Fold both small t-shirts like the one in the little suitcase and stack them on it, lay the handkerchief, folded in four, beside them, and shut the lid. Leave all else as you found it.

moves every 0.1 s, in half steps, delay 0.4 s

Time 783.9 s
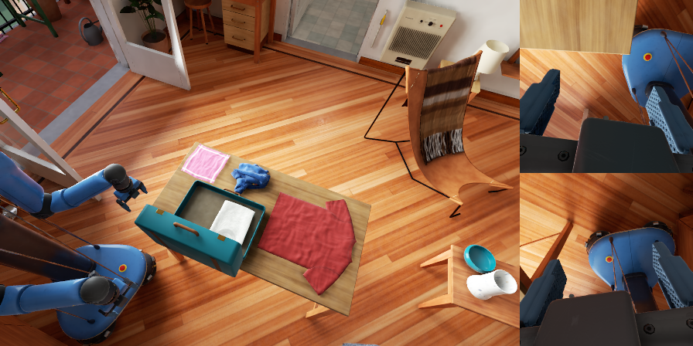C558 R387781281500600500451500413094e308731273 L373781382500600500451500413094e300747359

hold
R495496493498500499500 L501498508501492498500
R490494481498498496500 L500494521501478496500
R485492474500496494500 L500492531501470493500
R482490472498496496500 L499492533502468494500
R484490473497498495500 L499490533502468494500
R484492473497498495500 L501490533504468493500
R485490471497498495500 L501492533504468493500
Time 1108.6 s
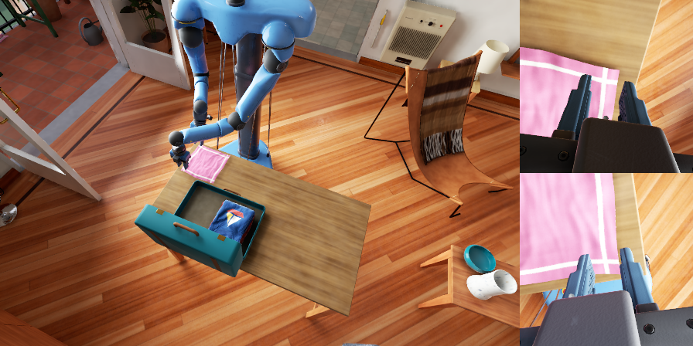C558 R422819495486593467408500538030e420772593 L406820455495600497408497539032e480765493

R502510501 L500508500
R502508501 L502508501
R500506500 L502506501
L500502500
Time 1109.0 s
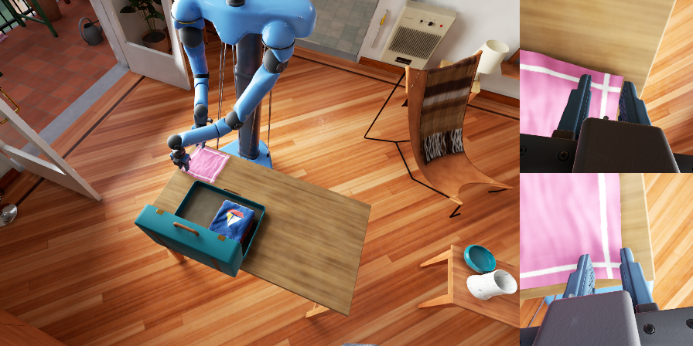C558 R424825494488594469407500538030e421773591 L406826456501600500407501538032e477763491

L500502500500500500497
R500504500500500500495 L500502500500500500491
hold
L500502500500500500495
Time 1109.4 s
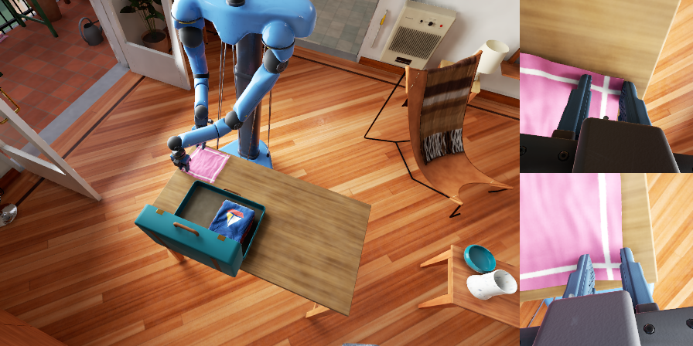C558 R424827494488594469407501537030e421773591 L406828456501600500407501538032e477763491

L501502498500500500504
R500504500501500498497
R503504500
R503504500500500500496 L504502498500500500490
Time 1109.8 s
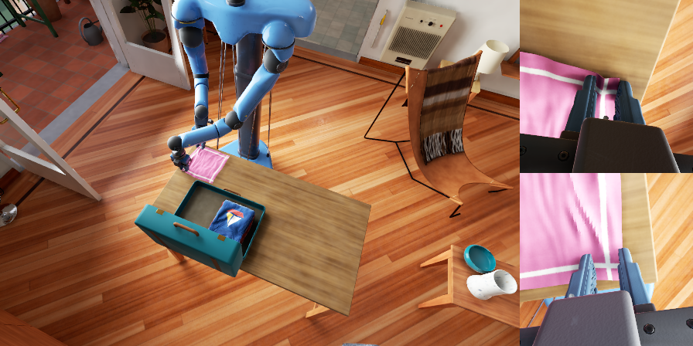C558 R424827494488594469407500537025e421773591 L406828456501600500407501538023e477763491

R504504498 L505502497500500500490
R506504500500500500496 L505502497
R506504500 L505502497
R504504498501500498497 L505502497500500500494
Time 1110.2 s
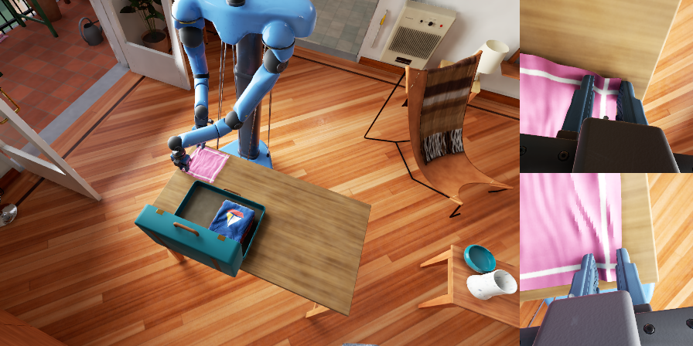C558 R424827494488594469407501537019e421773591 L406828456500600500407501538027e477763491

R505504497 L507502498
R505504497500500500494 L507502498500500500491
R506504500500500500494 L505502497
R504504498 L505502497501500498495
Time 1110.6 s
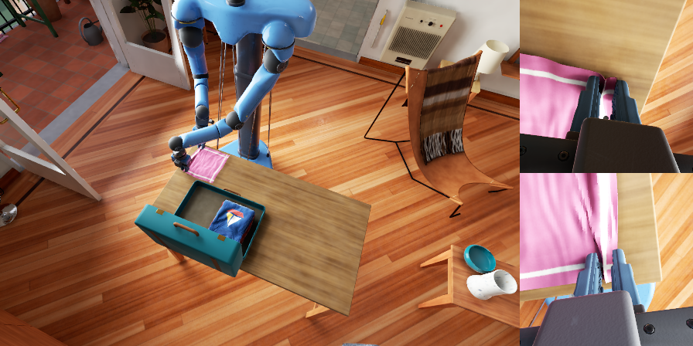C558 R425827494488594469407501537012e420773591 L407828455500600500407500538017e478763491

R504504498500500500495 L505502497
R504504498 L504502498
L504502498
hold
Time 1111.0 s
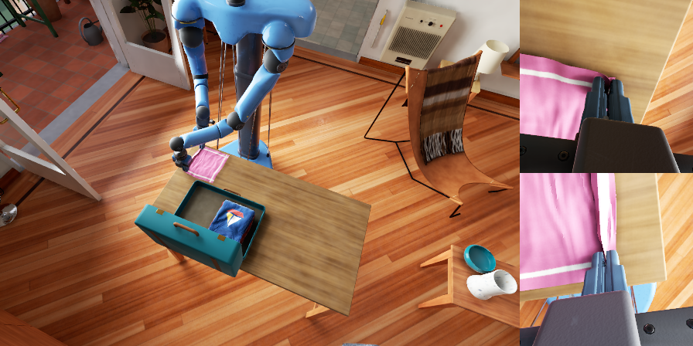C558 R426827493488594469407501537003e419773590 L408828455500600500407500538002e479764492

hold
hold
R503492500497500500500 L501488498499500504500
R503478500493500499500 L504476498498500509500
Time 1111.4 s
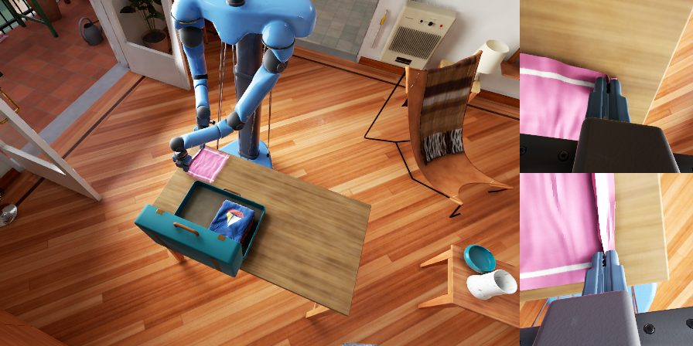C558 R427827493488594469407501537002e419773590 L409828454501600500407500538002e479764491

R505470497491498498500 L505470497497500510500
R510472498493498496500 L507470498497500510500
R513472498493498496500 L511470496496500507500
R515470494494498498500 L516470493498500506500
R521472491494498498500 L522470490499502507500
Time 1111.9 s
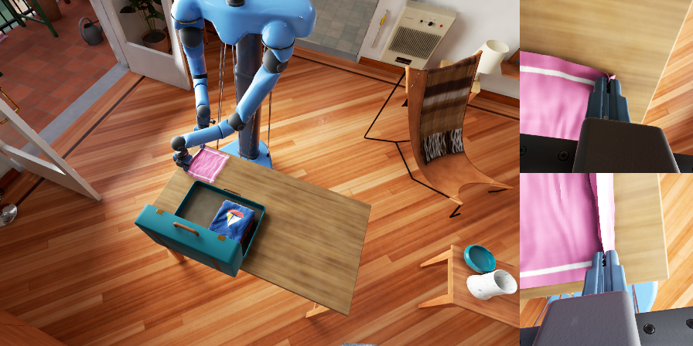C558 R427825493488594467407502537002e418773591 L410826454497600499407498538002e482766492

R525474489495498496500 L526472488499502507500
R529476488497498497500 L530476486499500504500
R533478486497498497500 L533478486499500504500
R537482484498498496500 L537482484502500504500
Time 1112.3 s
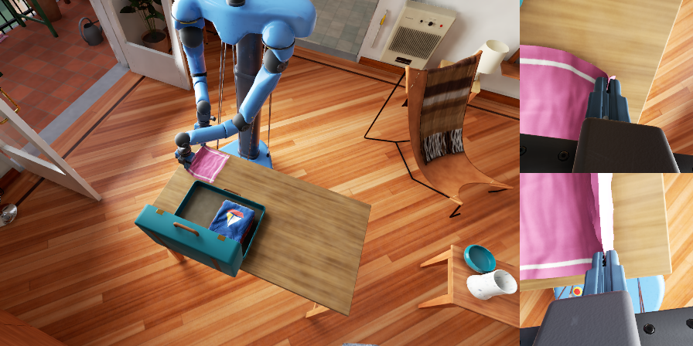C558 R430818492491592461407506536002e417772592 L412819453491600497408493538002e487769494

R540488484 L541488482502500504500
R541494482500498497500 L542494481500500503500
R541498482501498496500 L544498479500500503500
R543502484 L544504482
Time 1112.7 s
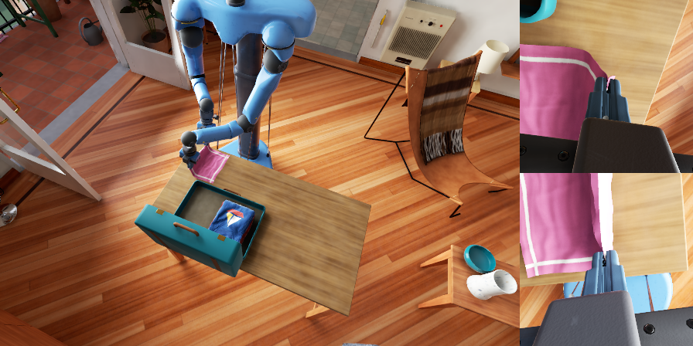C558 R436813489493591458406509534002e414773588 L419813450486599497409488539002e493771494

R540508484503498497500 L541508482502500501500
R537514484504498495500 L538514483503500503500
R536518486504500495500 L535518483
R532522487504500495500 L531522485503500500500
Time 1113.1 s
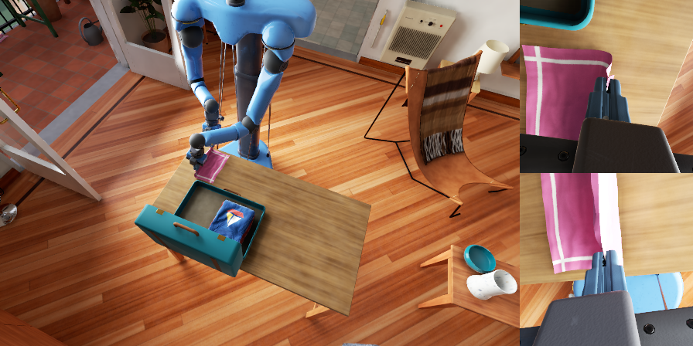C558 R445811485496591458406511533002e414776580 L428811446483599498409485539002e499774495

R525524489505500497500 L527526489503500500500
R521526491507500495500 L522526490503500500500
R516526493508500496500 L516526493503500500500
R512526495508500496500 L512528495504500498500
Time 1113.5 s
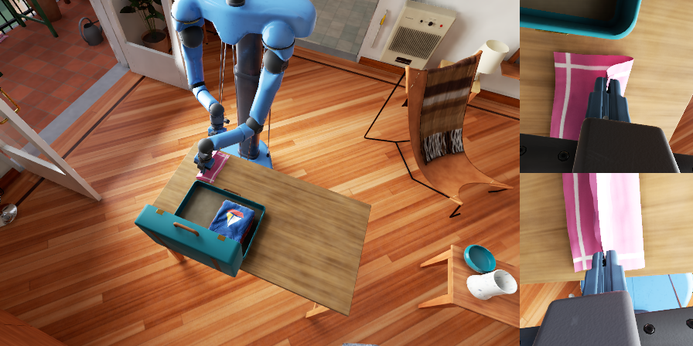C558 R453814481498592460406513533002e416778573 L437814442482598499409483539002e504775496

R508526496508500496500 L510528495504500498500
R506524500510500495500 L505524497504500498500
R503520500511500496500 L503520500504500498500
R500512500 L500512500504500498500
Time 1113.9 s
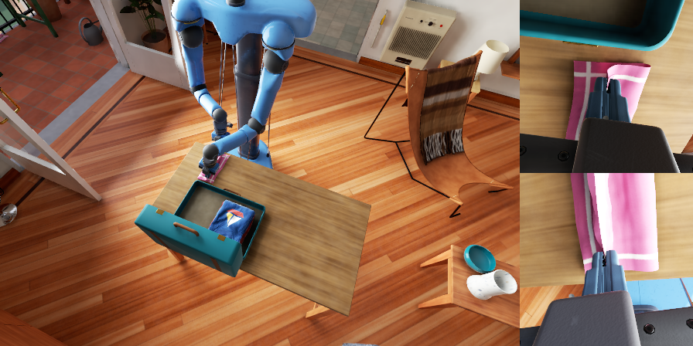C558 R458820479501594465407513534002e418779568 L442820440482598502409483538002e506776496

hold
hold
hold
hold
